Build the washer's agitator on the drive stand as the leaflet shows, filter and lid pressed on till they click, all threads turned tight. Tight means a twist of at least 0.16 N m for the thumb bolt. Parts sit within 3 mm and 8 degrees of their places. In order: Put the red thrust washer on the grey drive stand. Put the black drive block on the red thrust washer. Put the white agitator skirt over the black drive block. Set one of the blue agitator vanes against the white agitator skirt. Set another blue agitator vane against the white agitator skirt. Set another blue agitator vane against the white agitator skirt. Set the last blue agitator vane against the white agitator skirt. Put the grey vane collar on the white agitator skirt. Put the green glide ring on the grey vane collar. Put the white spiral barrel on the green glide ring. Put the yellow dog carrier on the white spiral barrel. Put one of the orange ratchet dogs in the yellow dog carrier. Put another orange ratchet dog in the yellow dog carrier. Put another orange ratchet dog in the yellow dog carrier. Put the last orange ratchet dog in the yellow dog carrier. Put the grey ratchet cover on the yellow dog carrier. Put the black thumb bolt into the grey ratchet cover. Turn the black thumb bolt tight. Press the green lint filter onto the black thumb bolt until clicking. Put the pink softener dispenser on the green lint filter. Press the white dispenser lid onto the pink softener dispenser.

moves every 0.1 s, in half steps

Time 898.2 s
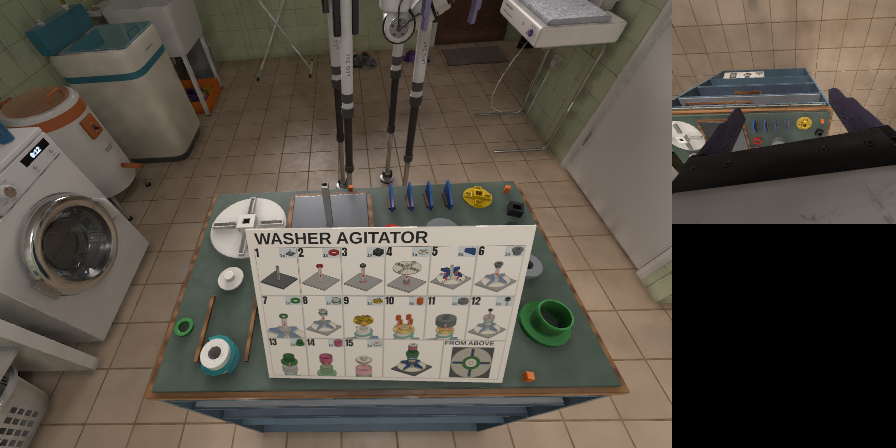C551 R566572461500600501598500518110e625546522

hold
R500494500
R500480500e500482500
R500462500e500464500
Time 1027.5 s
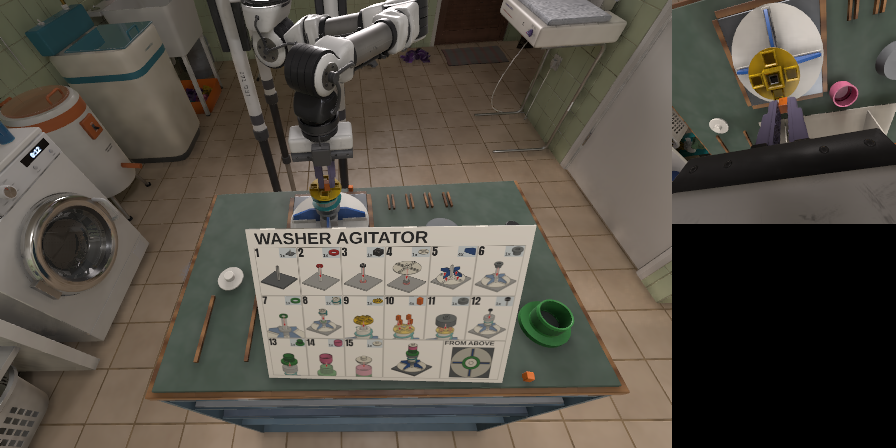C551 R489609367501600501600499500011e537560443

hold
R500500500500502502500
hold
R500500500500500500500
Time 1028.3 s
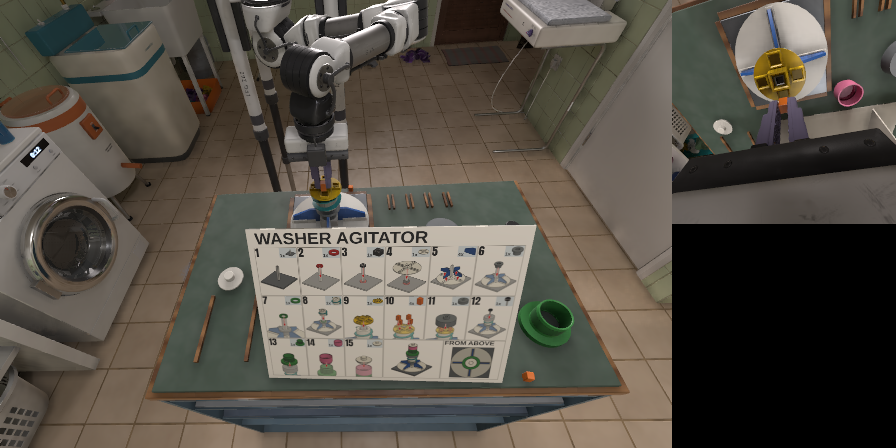C551 R487610368500600500600500498011e537560442

R500514502
R500518500
R500520500
R500520500
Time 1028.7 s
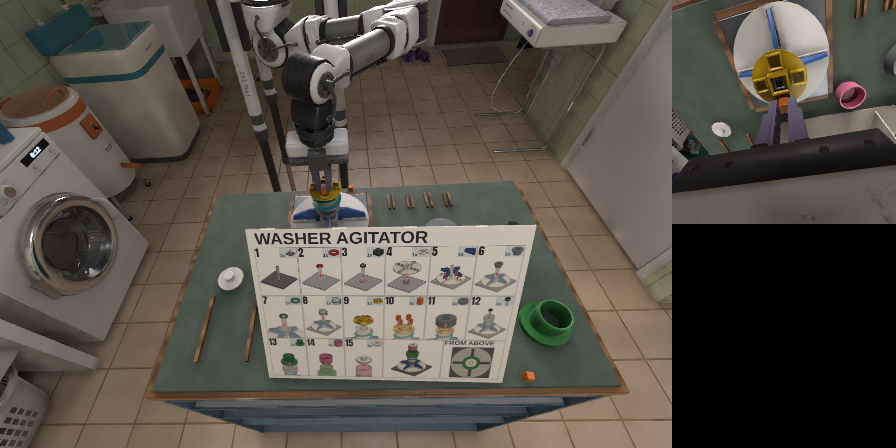C551 R487613368500600500600500498011e537562442

R500516500
R500510500
hold
hold
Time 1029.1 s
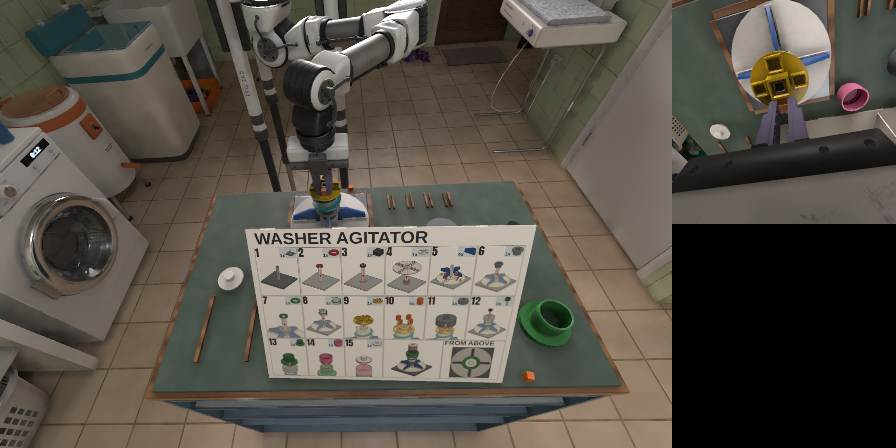C551 R487615368500600500600500498011e538563442

R500502500502500500512
hold
R500502500500500500500
hold
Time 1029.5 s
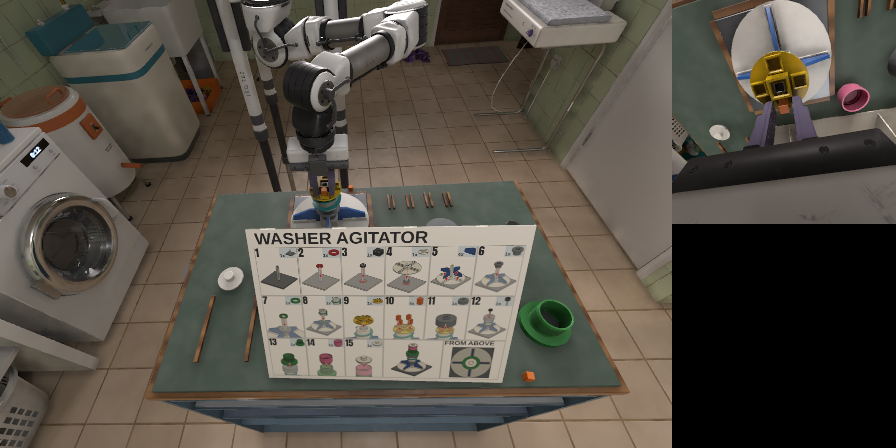C551 R487616368500600501600500498023e537563442

R500498500
R500490500
R500480500
R491466506502502500500
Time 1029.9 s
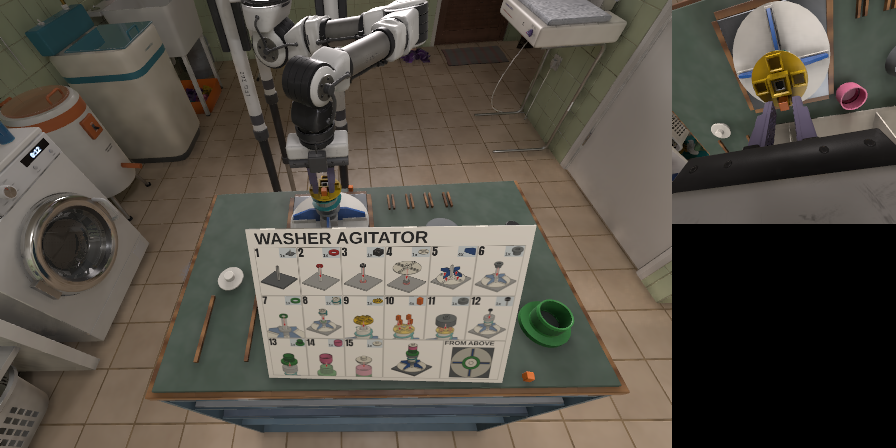C551 R487613368500600501600500498023e537562442

R481460515504504499505
R459470533508506500500
R438486548512508499500
R422502560514510499500
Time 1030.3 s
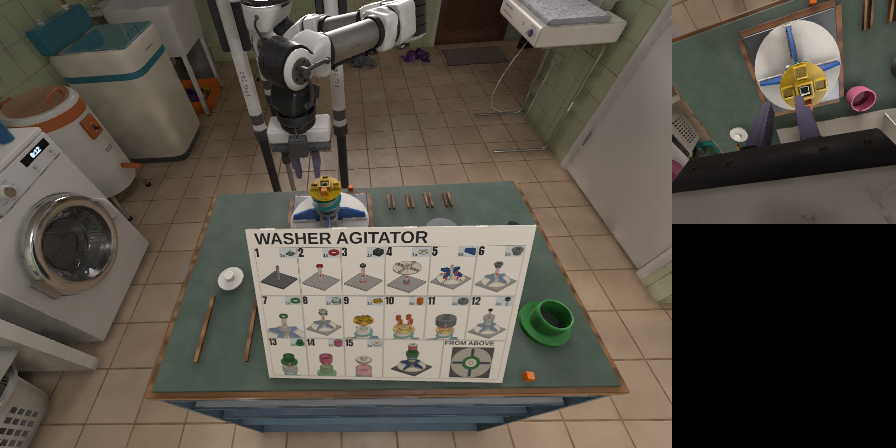C551 R480608374501600505600499495028e536558441

R415512564514510499500
R413516566513510501500
R413518566513508501500
R413520566510508500500
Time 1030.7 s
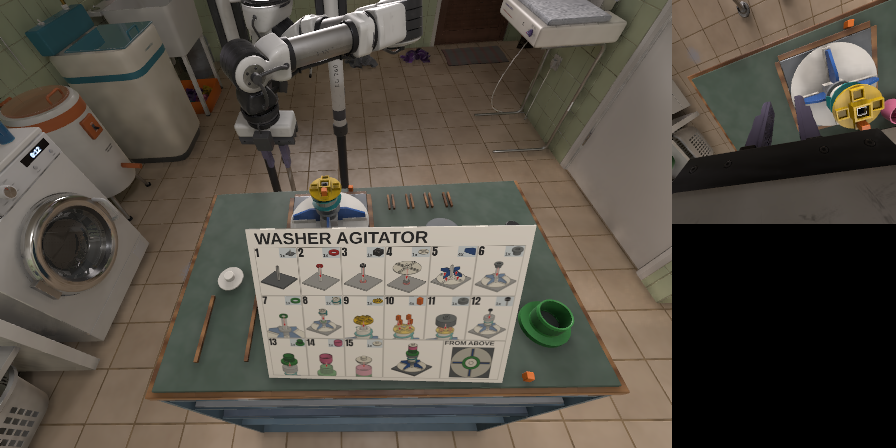C551 R460611389502599515599500487028e532558435

R415522564510506500500e472492460
R415524564508506500500
R415524564508506500500
R415526564
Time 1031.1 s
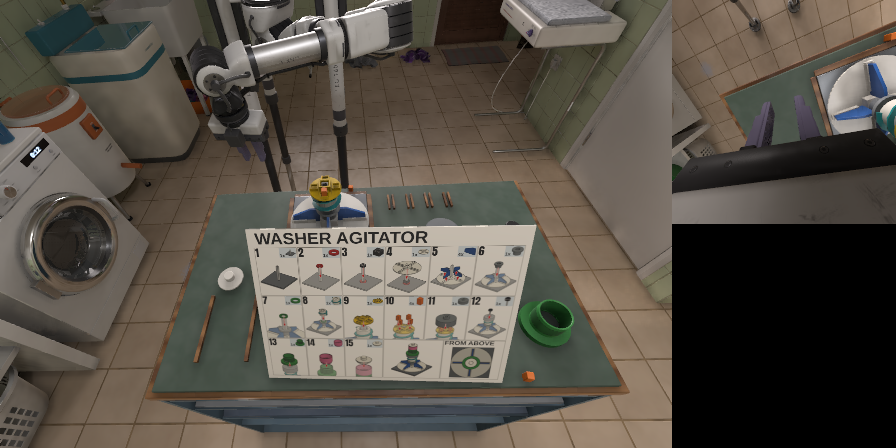C551 R445615400504598520599499483028e526556425

R415528564506504501500
R414530562506504501500
R416530562
R416530562504502499500
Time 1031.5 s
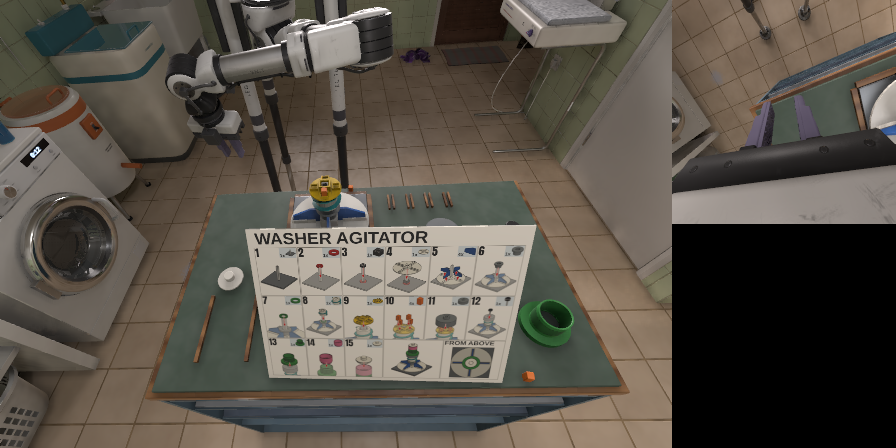C551 R428621413505597523598499481028e514557413

R416532562504502499500
R416534562504502501500e410504442
R416536562502502501500
R418536561502502501500
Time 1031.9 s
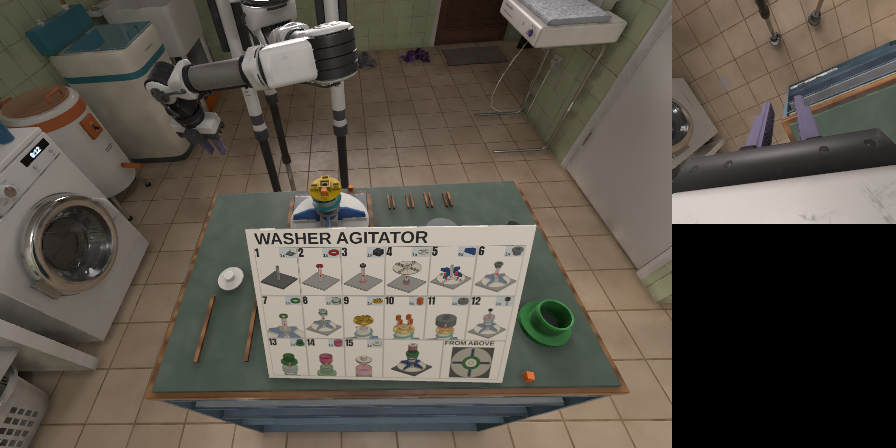C551 R409629428506597525598499479028e496557401

R418538559
R421540556
R428538552
R446530540
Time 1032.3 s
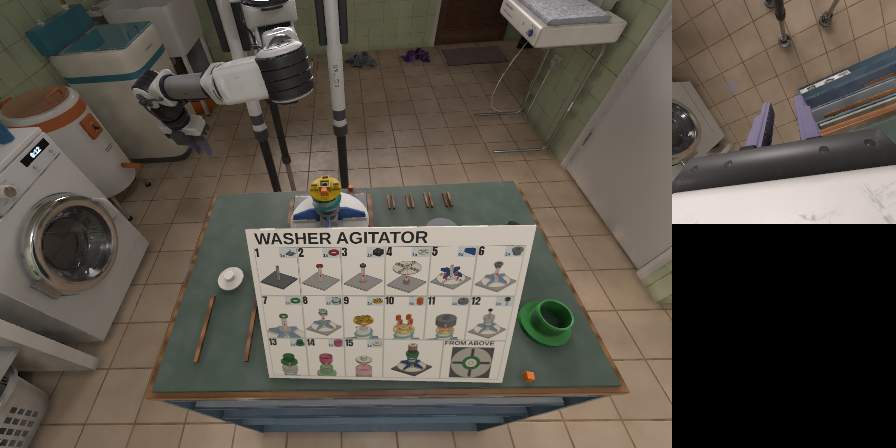C551 R395636438507596526598499479028e475561392

R463520526
R482510513
hold
hold
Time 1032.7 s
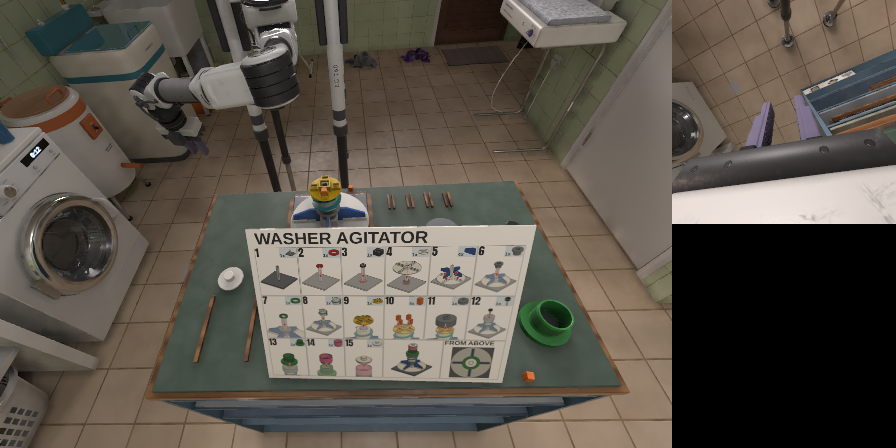C551 R391639441506596526598499479028e468562391

R500498500500502500500
hold
hold
hold
B501502500
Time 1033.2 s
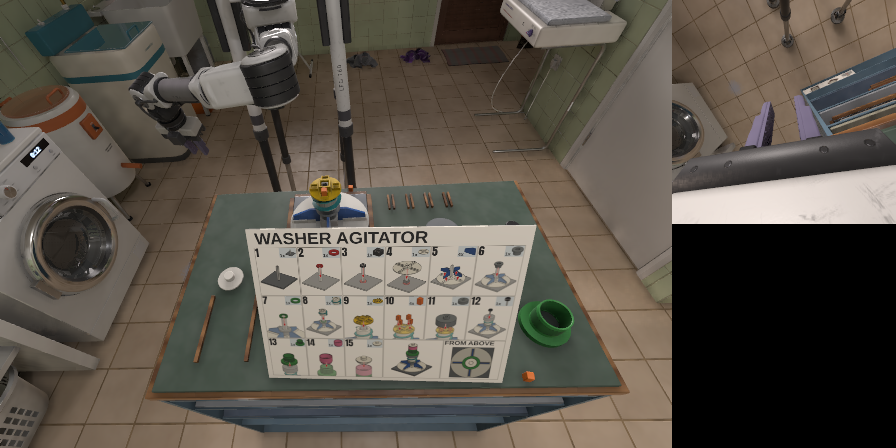C551 R391638441506596526598499478028e468562391

B502505500
B503510500
B504514500
B506518500
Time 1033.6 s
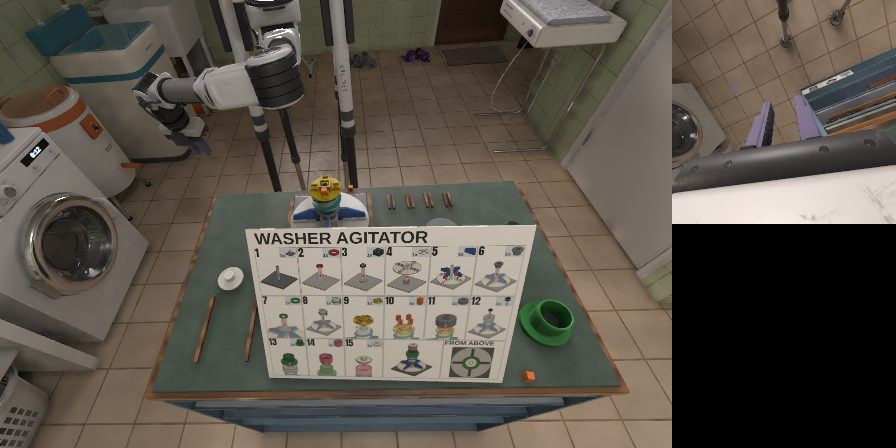C551 R394638440506596526598499478028e471562390

B507521500
B508524500
B509528500
B511531500
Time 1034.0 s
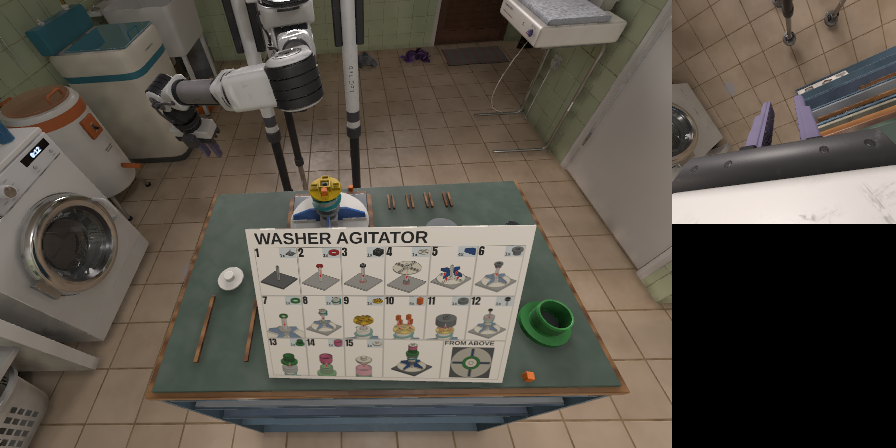C551 R403638437506596526598499478028e481562387

B512535500
B512537500
B513540500
R500500500 B513541500
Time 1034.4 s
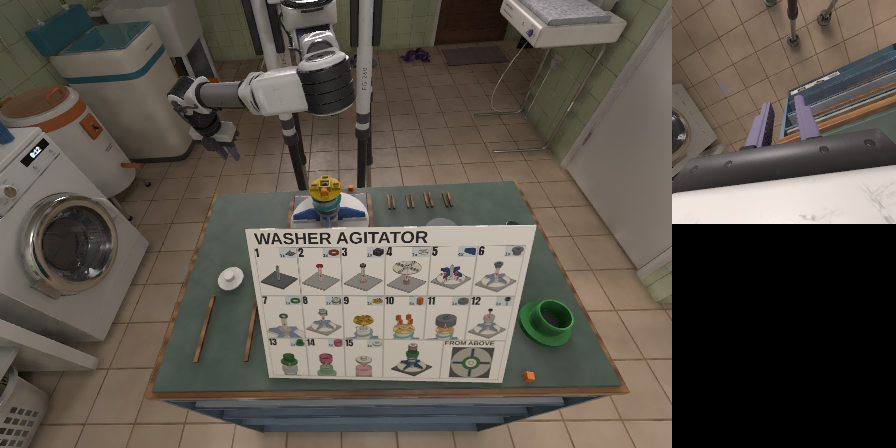C551 R418638432506596526598499478028e496562381

B514543500
B515545500
B516546500
B516547500
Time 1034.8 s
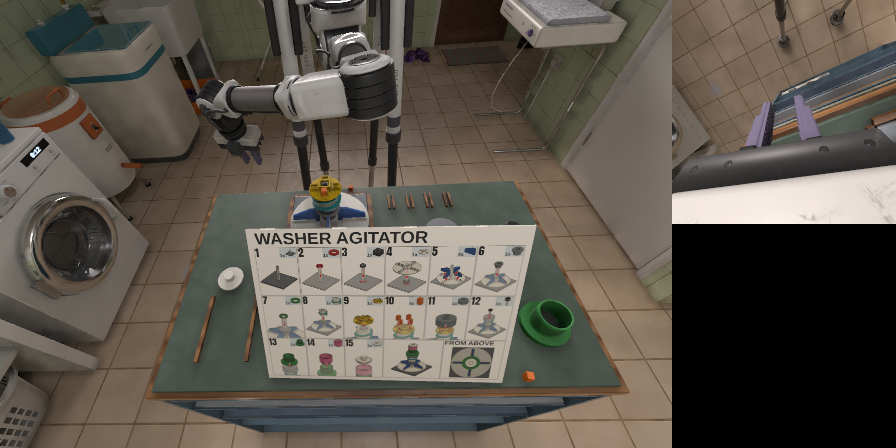C551 R436639425506596526598499478028e514562375

B516547500
B516548500
B515547500
B515547500
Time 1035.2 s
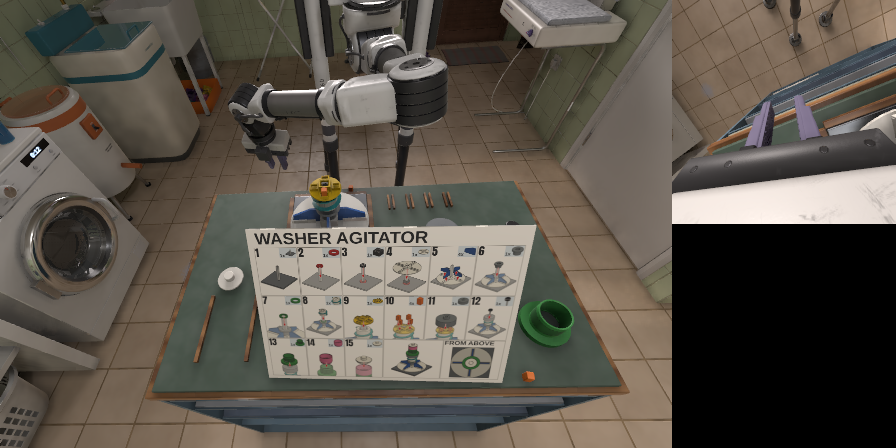C551 R456639419506596526598499478028e533562369

B515546500
B515545500
B514543500
B514541500
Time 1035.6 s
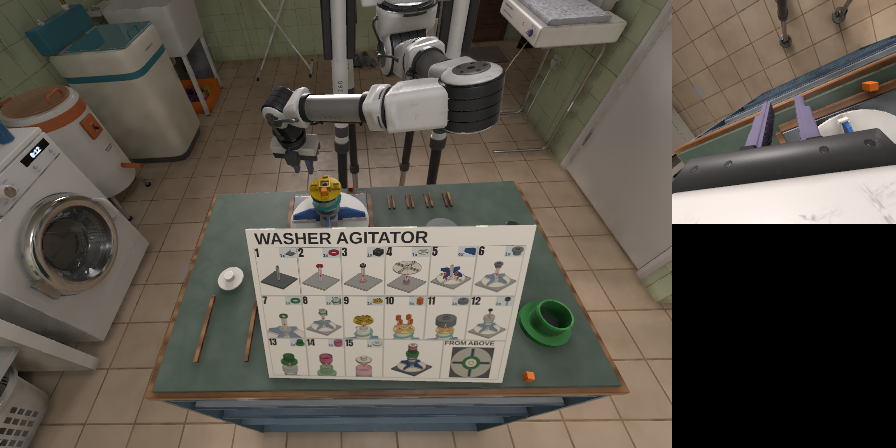C551 R474639412506596526598499478028e551562362

B513539500
B512537500
B511534500
B510531500
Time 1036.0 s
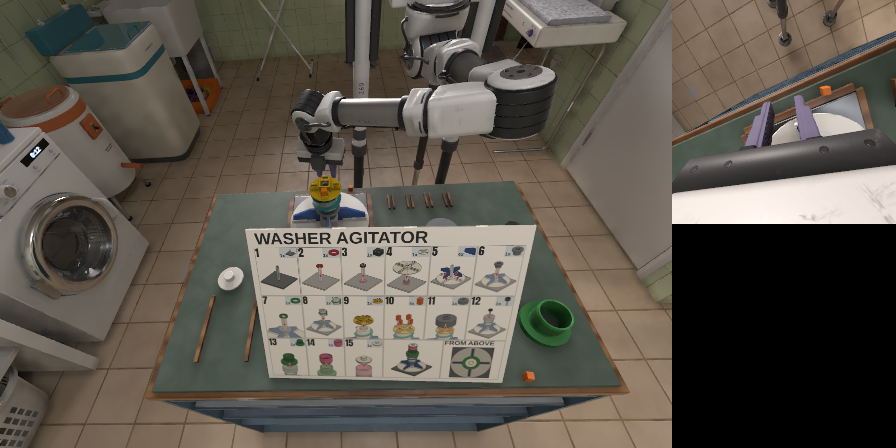C551 R488639408506596526598499478028e567562357

B509527500
B508524500
B507520500
B506517500
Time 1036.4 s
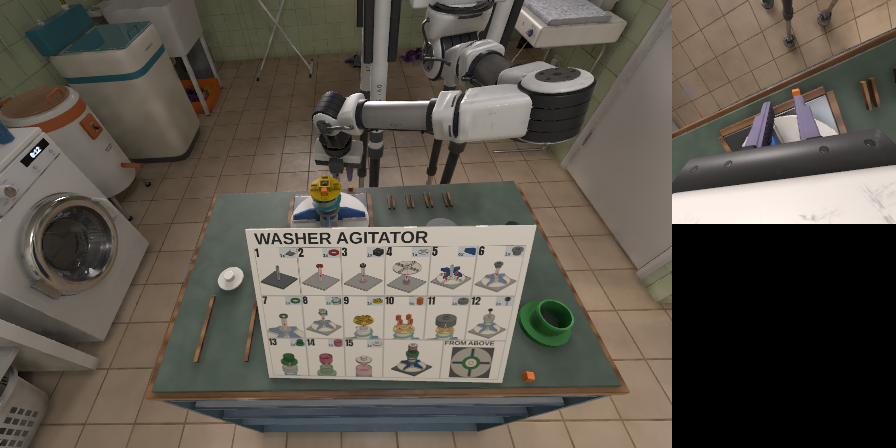C551 R500639404506596526598499478028e577562354

B504513500
B503509500
B502505500
hold
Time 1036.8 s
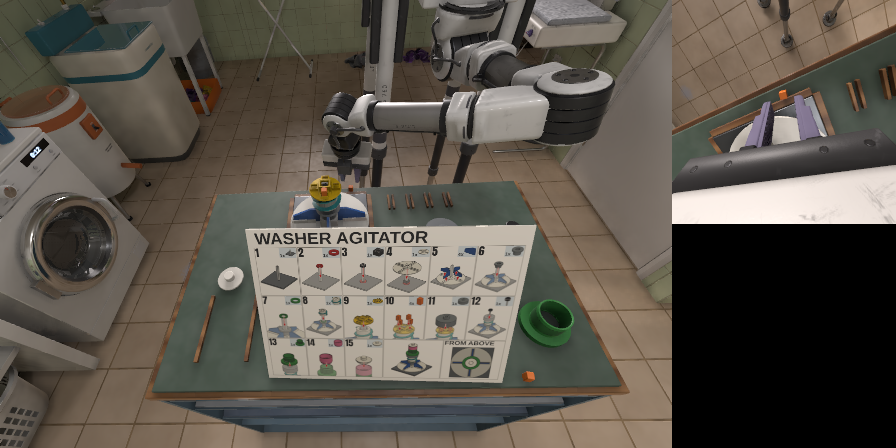C551 R504638402506596526598499478028e581562352

hold
hold
hold
hold
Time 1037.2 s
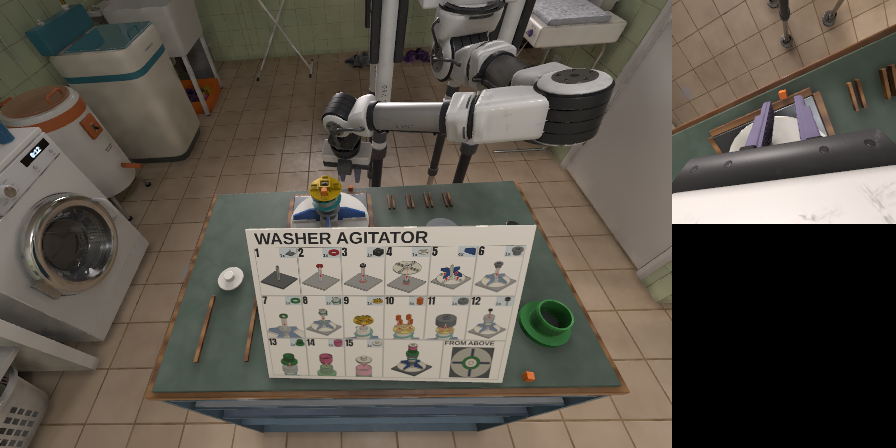C551 R504639402506596526598499478028e581562352

R500508502
R499516504
R498530509
R498538511
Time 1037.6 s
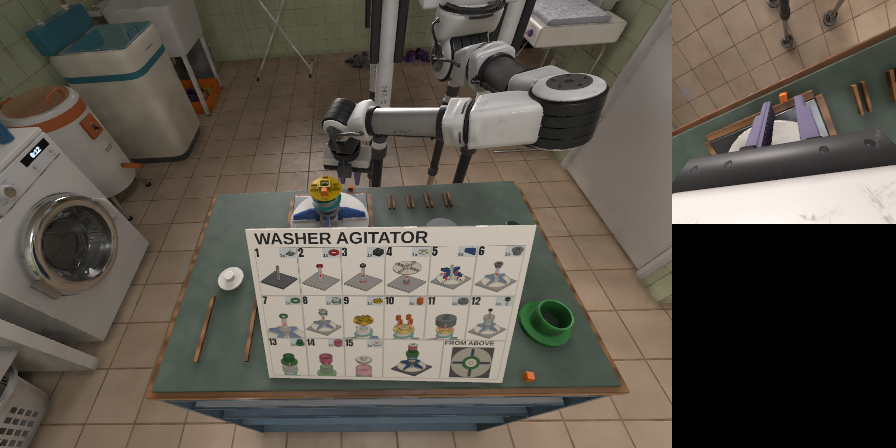C551 R503643404507596526597499478028e580564352

R500540510
R502532508
R501522506
R501512504
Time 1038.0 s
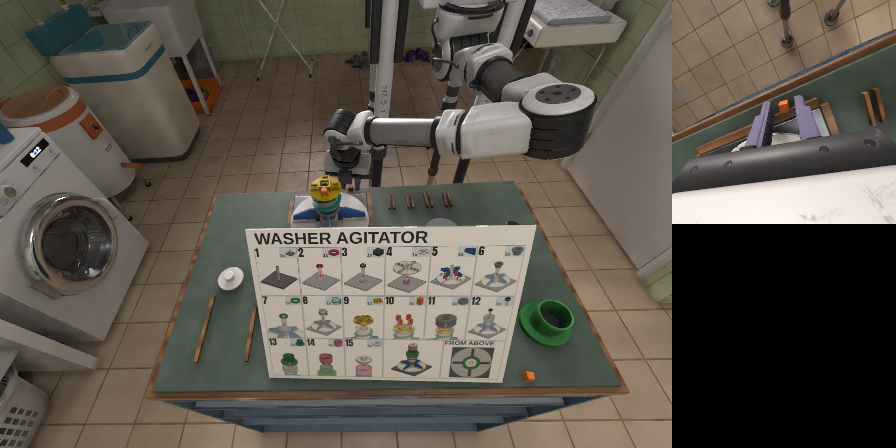C551 R504649405506596526598499478028e578567351

hold
R500502500
R500500500500500500472
hold
R500500500
hold
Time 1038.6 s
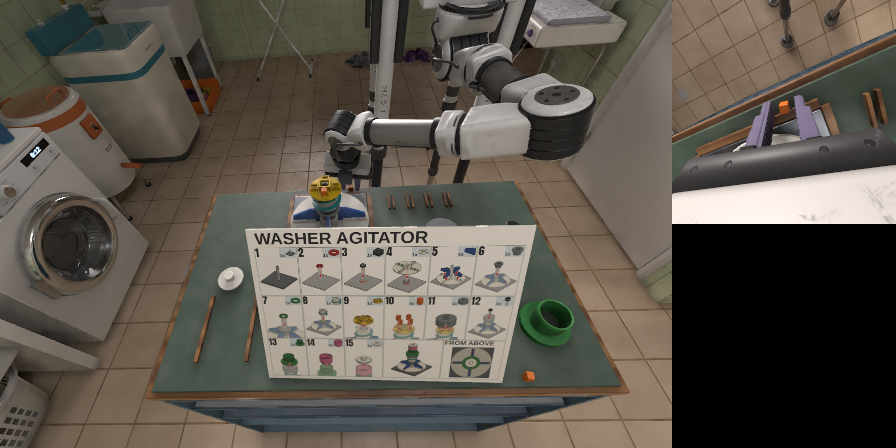C551 R504649405506596526598499478028e578568351

hold
hold
hold
hold
R500492500
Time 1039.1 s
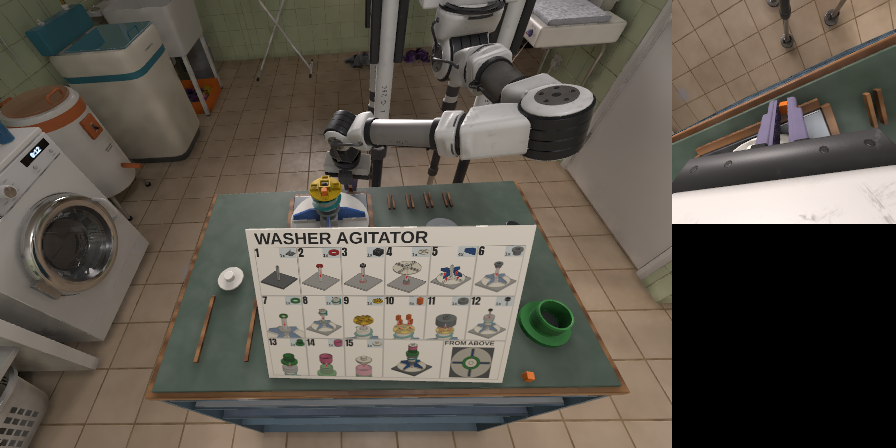C551 R504649405506596526598499478011e578568351

R500482500
R500464500
R498448499500498500500
R494430491500494500500
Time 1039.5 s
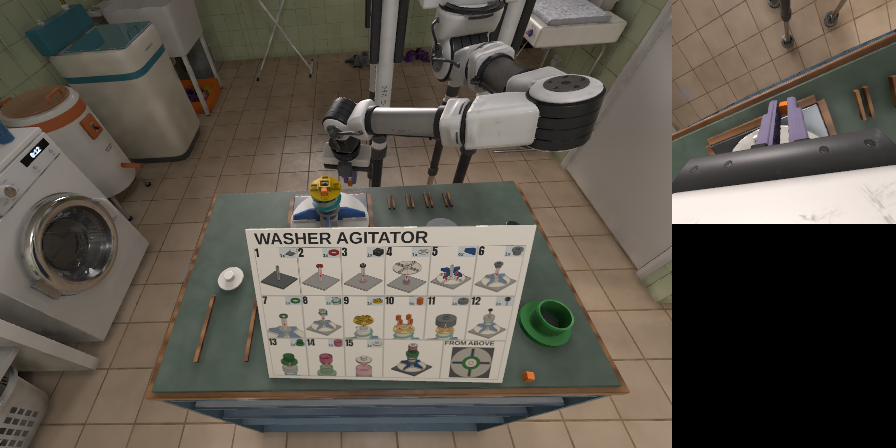C551 R503641405506597525598499479011e579564352

R489416482500490500500
R483404471502488500500
R474400463502488500500
R467402450500488500500
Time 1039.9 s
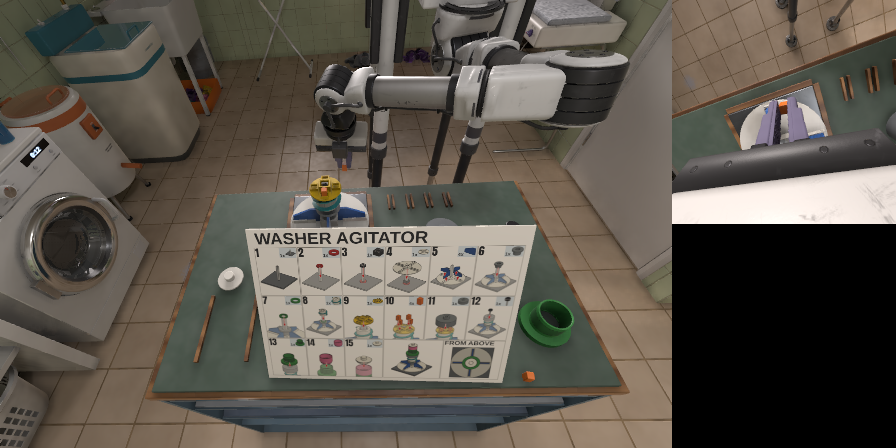C551 R499622399504596526599500487011e582556354

R463412441500486500500
R459432432500486500500
R456454430500486500500
R463478441500490500500
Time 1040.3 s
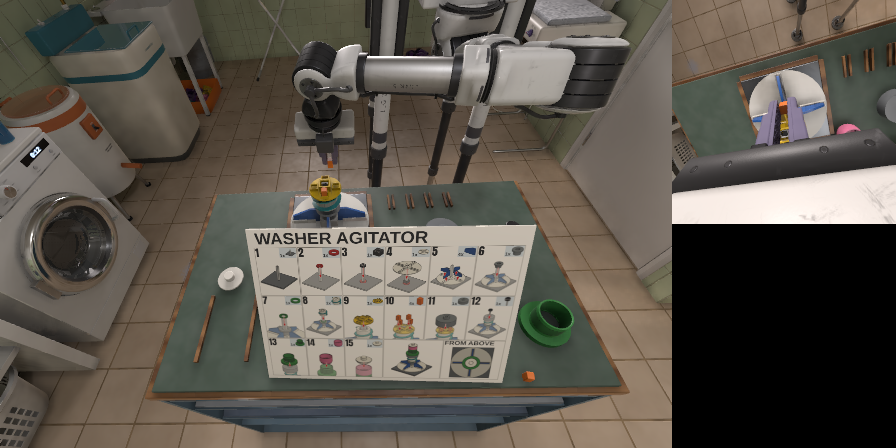C551 R491609385502596526600499496011e580552355

R474494459500494500500
R487502479
hold
hold
hold
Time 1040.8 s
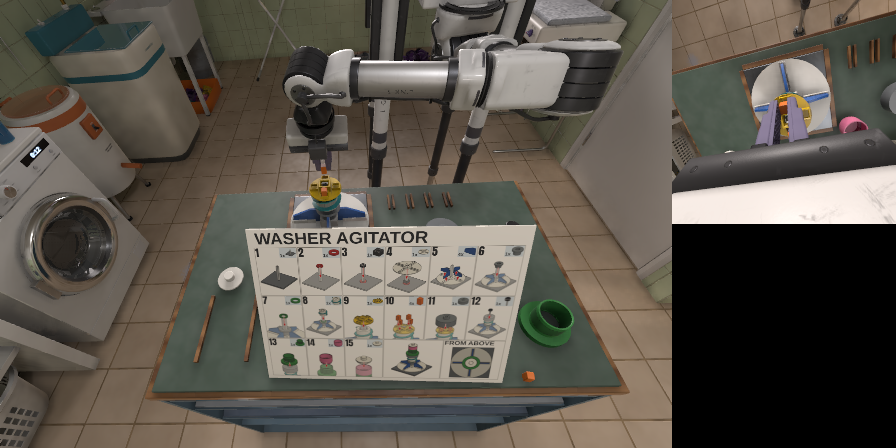C551 R488609381501596527600499498011e578552354

R500504500500498500500
R500508500
R500514500e504496501
R500518500
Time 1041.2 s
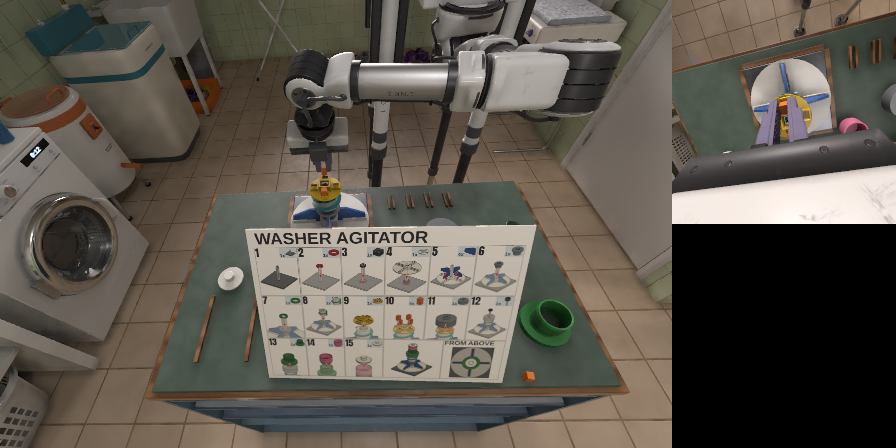C551 R489610381501596527600499499011e578552354

R500520500
R500520500
R500516500
R500510500
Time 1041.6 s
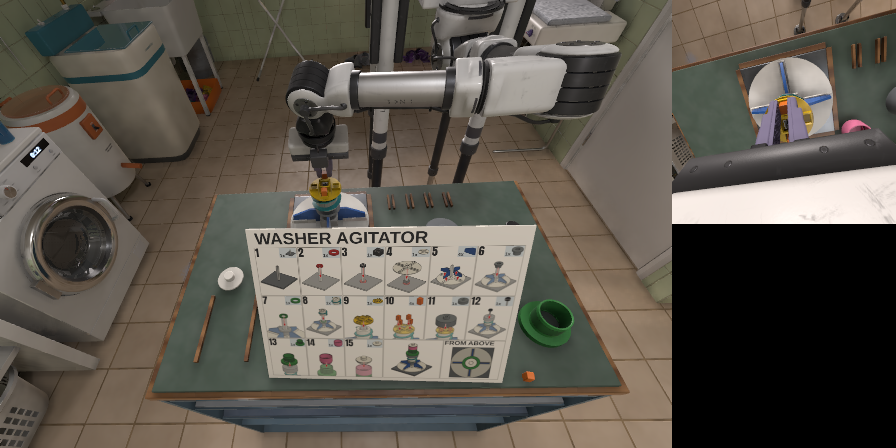C551 R489614381501596527600499499011e578553354

hold
R500502500
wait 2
R500500500500500500512
hold
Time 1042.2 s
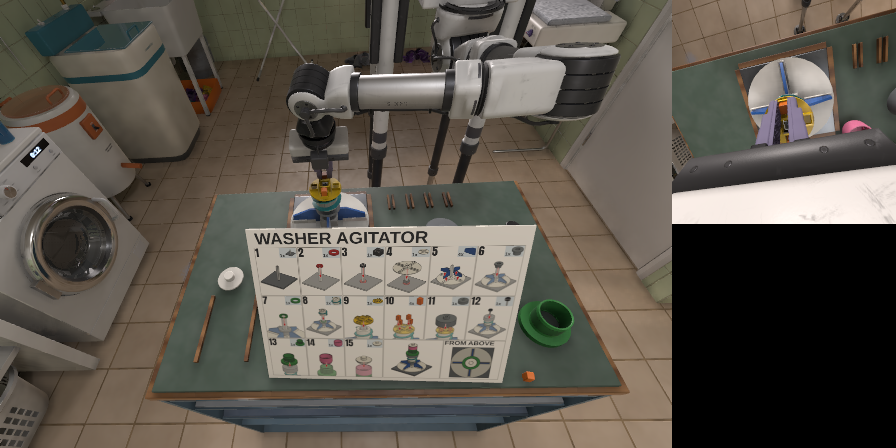C551 R489615381501596527600499499011e578554354

hold
hold
R500498500
R500490498
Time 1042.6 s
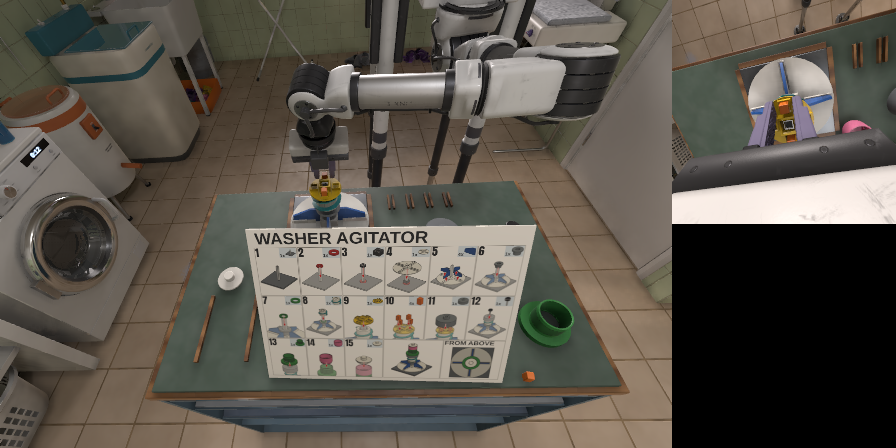C551 R489615381501596527600499499023e578554354

R501478494
R506462484500496500500
R518450471500490500505
R536448452498482500500
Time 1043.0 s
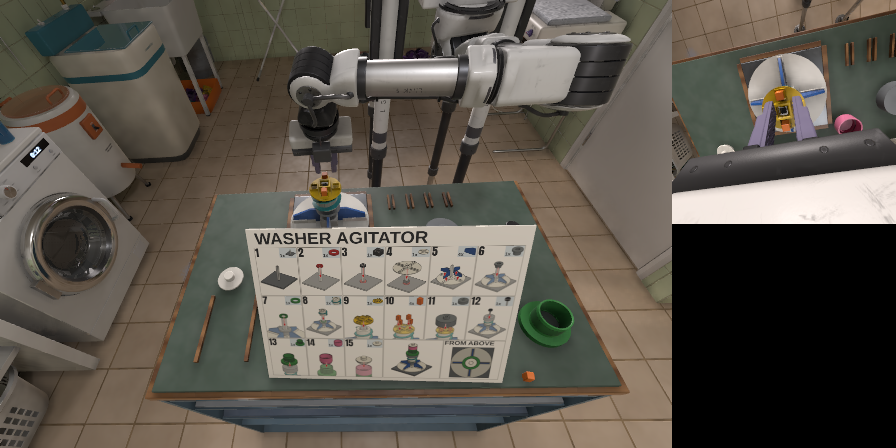C551 R491607377500596526600500503023e580551355

R551452440500476500500
R563458429500470500500
R568458426500468500500
R572460425500466500500
